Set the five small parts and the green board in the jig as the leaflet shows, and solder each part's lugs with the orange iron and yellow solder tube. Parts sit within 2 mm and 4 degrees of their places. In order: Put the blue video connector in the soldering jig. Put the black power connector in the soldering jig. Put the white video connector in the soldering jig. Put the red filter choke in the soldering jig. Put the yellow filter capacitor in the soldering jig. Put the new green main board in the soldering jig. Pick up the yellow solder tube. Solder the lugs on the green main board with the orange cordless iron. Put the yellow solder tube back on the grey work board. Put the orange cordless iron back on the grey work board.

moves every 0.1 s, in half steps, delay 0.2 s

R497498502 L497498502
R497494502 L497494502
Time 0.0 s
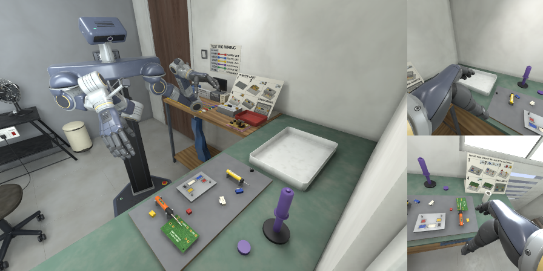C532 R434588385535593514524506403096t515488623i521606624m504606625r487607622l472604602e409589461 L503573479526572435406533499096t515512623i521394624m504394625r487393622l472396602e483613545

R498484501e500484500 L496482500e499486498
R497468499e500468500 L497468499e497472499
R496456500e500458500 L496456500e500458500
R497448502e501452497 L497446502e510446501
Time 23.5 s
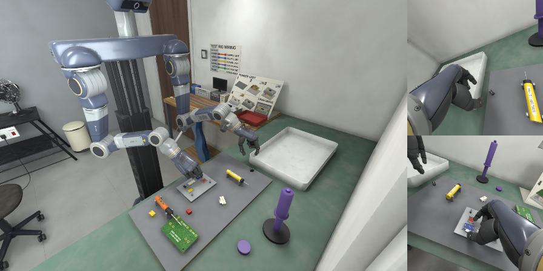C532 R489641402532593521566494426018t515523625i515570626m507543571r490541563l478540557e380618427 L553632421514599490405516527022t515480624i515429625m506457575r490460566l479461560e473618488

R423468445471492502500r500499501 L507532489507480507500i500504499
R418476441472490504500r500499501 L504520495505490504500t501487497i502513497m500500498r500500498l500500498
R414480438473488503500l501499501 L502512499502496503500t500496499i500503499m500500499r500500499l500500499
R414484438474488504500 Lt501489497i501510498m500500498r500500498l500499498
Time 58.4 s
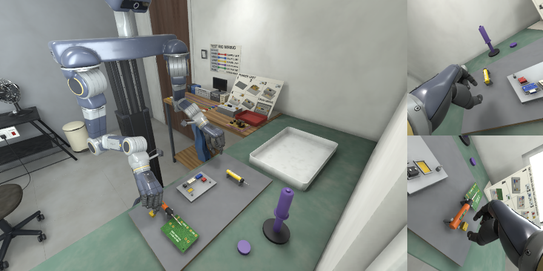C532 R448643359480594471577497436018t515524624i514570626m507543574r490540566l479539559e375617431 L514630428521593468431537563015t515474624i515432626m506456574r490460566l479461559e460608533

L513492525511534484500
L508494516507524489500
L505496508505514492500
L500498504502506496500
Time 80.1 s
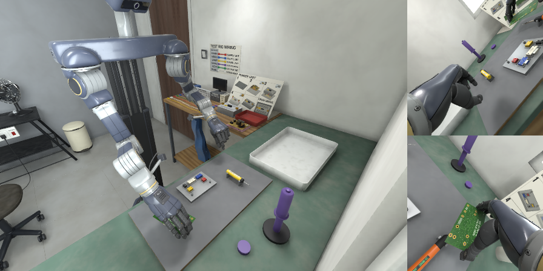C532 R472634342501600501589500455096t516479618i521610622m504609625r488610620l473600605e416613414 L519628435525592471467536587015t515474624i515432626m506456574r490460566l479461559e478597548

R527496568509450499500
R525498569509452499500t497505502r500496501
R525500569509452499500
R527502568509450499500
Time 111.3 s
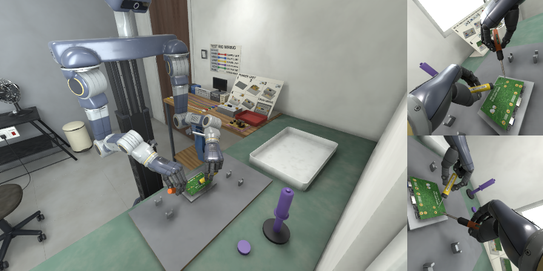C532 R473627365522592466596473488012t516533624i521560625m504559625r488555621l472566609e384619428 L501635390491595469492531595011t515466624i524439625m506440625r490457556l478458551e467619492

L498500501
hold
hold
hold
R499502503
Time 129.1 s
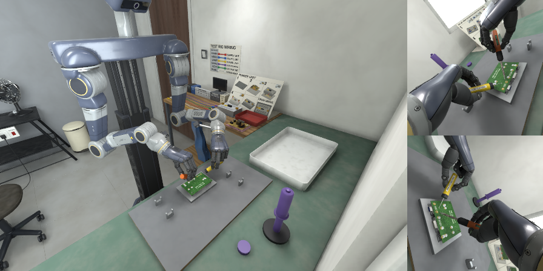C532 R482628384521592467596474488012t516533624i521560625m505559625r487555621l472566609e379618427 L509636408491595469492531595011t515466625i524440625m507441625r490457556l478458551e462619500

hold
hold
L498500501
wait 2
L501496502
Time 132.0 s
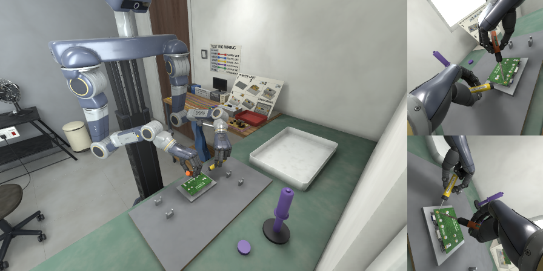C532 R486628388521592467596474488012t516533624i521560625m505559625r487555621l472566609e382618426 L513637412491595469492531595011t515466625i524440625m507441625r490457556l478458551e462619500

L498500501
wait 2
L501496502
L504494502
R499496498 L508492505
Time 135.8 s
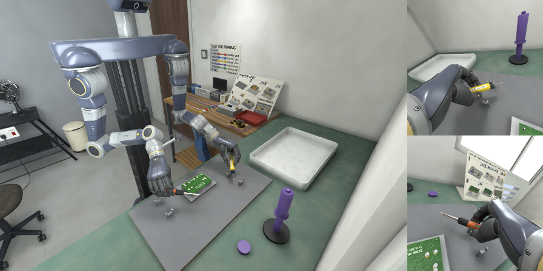C532 R466632367531590471498470405012t516533624i521560625m505559625r487555621l472566609e377618427 L530635410519588456403524505011t516466625i524439625m506441625r490457556l478458551e463618503

R482510486520544483500 L505508490482454513500
R483514487520544483500 L504508488481454514500
R485516488520544483500 L501510487481454514500
R487518491518542484500 L499512487481458514500
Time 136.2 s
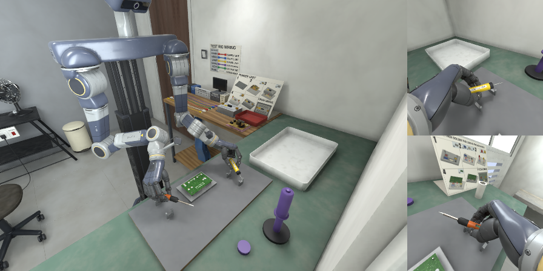C532 R462634363534590472462486409012t516533624i521560625m505559625r487555621l472566609e384619426 L532637408527584453406512469011t516466625i524439625m506441625r490457556l478458551e467619495

R492518495515536486500 L498512485482464513500
R497518499512530490500 L496514486486470511500
R499520503510520494500 L494518490488480507500
R500522504507512496500 L494520494493490504500
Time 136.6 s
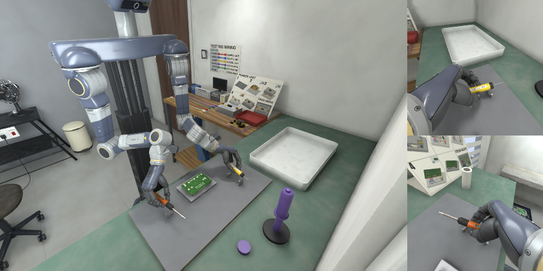C532 R460638361537589473434504425012t516533624i521560625m505559625r487555621l472566609e391619424 L532639404534580451420496440011t516466625i524439625m506441625r490457556l478458551e471618486

R499522503 L496520498497496502500
R499520503 L498520501
R499514503 L499516503
R499508503 L498508501
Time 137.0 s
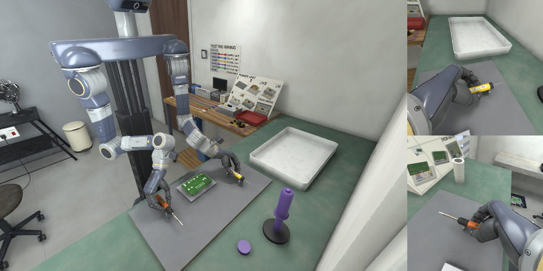C532 R460643361537589474427511433012t516533624i521560625m505559625r487555621l472566609e393619424 L532644402536578449427490432011t516466625i524439625m506441625r490457556l478458551e471618483

hold
L498500501
hold
hold
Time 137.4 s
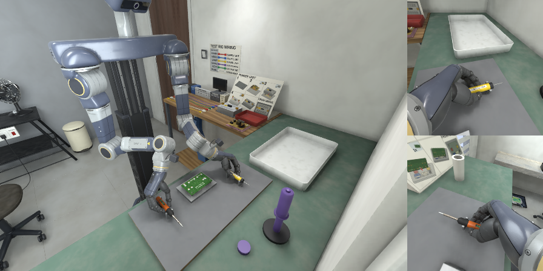C532 R460646362537589474427510432012t515533624i521560625m505559625r487555621l472566609e392619424 L531646402536578449427489432011t516466624i524439625m506441625r490457556l478458551e471618483

hold
Lt503477491i497514495
R501498502
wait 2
Rt502515496i500488496r500498499 Lt503483494i498511496m500506497
Rt501505499i500496499m500499500r500499500 Lt501494498i499504499m500502499
Rt500499500i500501500m500501500r500501500l500501500 Lt500501500i500499500m500499500
Rt500498500i499502500m500502500r500502500l500502500 Lt500502500i500498500m500498500
Rt500497500i500503500m500503500r500504500l500504500 Lt500503500i500497500m500497500
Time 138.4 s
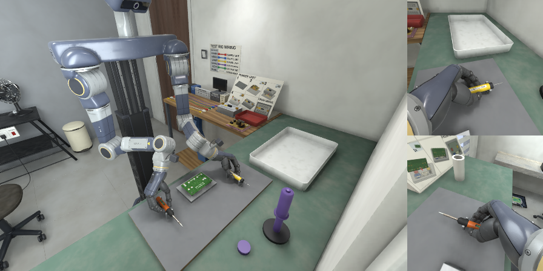C532 R460646362537589474427510432013t516532625i521561626m505560626r487556622l472566609e392619424 L531646402536578449427489433012t515466624i524438625m507440625r490457556l478458551e471618483

Rt500496500i500504500m500504500r500504500l500505500 Lt500504500i500496500m500496500
Rt500489500i500512500m500513500r500516500l500511500 Lt500512500i500488500m500488500r500502504l501502502
Rt500489500m500513500 Lt500513500m500488500r500501504l500501502
Rr500513500l500506500 Lt500510500r500502507l501502506
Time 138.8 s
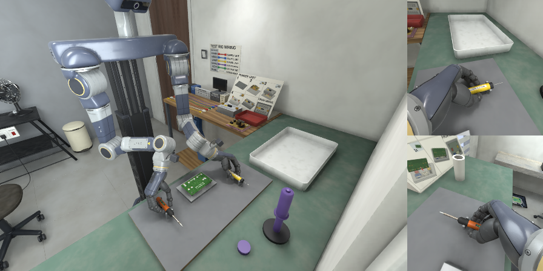C532 R460646362537589474427511432021t516528625i521565626m505564626r487560622l472570609e392619424 L531646402535579449427489433020t515470625i524434625m506436625r490457556l478458551e471618483

Ll500501503
Lt500501500r500500504l501502504
Lr500500503l501501503
hold
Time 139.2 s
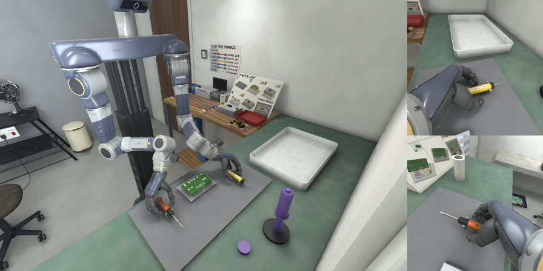C532 R460646362537589474427510432042t515519624i521575626m505576626r487575622l472578609e392619424 L531646402536579449427489432042t515482625i524424625m507425625r490460563l478460556e471618483

R498494501 L499492503l500500502
R498486501 L499484503r500500501
R497472502 L499474503
R493462504 L496462505501500502500
R486450509 L492450514504500502500
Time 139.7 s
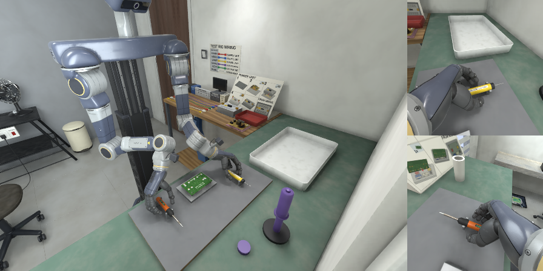C532 R460644362537589474427511432042t515518624i521575626m505576626r487575622l472578609e392619424 L531645402536579449427489432042t515482625i524424625m507425625r490459566l479461559e471618483

R476442515499500503500t500497500i500503500m499503500r500504500l500503500 L487442525505500504500t500504500i500496500m500496500
R466436521500500504500t500488500i500511500m499511500r500512500l500511500 L483436537508500505500t500511500i500489500m500488500
R458436524500500504500i500511500 L481434545509500504500t500511500
R458442524500502504500 L482440542510500505500
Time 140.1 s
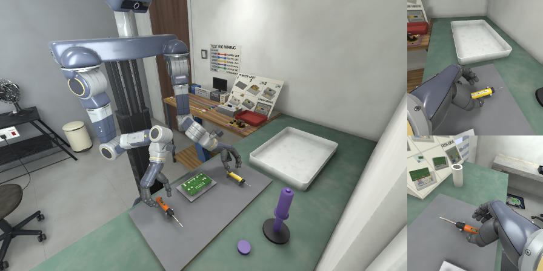C532 R457634363537589474427510432043t515518625i521576626m504576626r487576622l472578609e393619424 L530635405534580451427490432043t515482625i524424625m507424625r490459566l479461559e471618482

R463450521500502504500 L483450537509500506500
R475464516500500504500 L487464527
R483476511 L493476519504498502500
R492488505 L496488509
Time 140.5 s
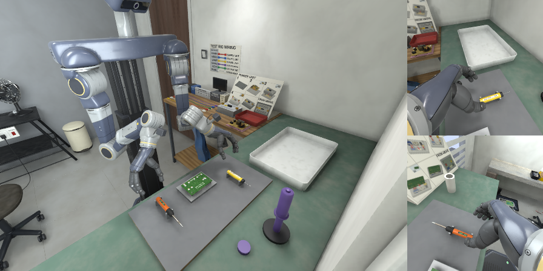C532 R449621368534590474426508433065t515507625i521586626m504586626r487587622l472589609e393619424 L526622414531585457427491432064t515493625i524414625m507413625r490459566l479461559e472617482

hold
hold
hold
hold
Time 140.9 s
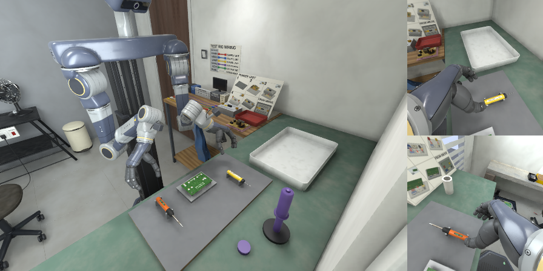C532 R447618369533591474426507433065t515506624i521586626m504587626r487587622l472589609e393619424 L525619417530586458428492431065t515493625i524414625m507413625r490459566l479461559e472617481

hold
hold
hold
hold
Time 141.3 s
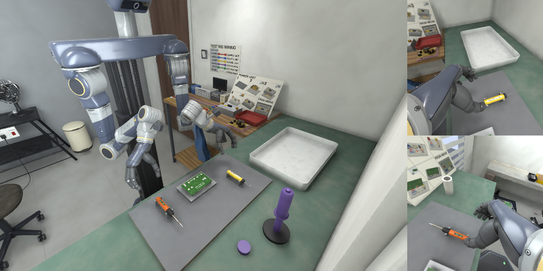C532 R447618369532591474426507433065t515506624i521586626m504587626r487587622l472589609e393619424 L525619417530586458428492431065t515493625i524414625m507413625r490459566l479461559e472617481

hold
hold
hold
hold
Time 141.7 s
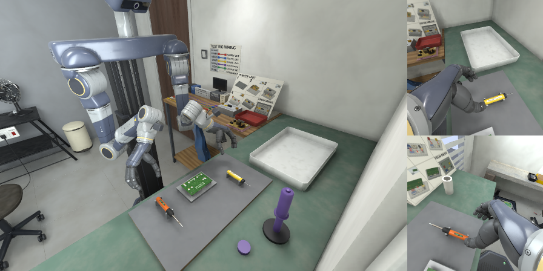C532 R447618369532591474426507433065t515506624i521586626m504587626r487587622l472589609e393619424 L525619417530586458428492431065t515493625i524414625m507413625r490459566l479461559e472617481

done
